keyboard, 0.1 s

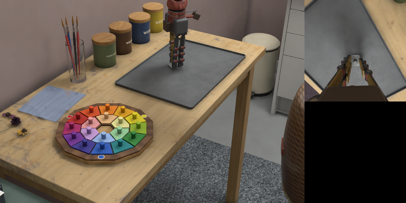R 83 834 1629, -1 100 1, -43 -1 90, 27. Base. Camera 1721, 0 53 85, 100 0 0

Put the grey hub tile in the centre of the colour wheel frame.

> x27
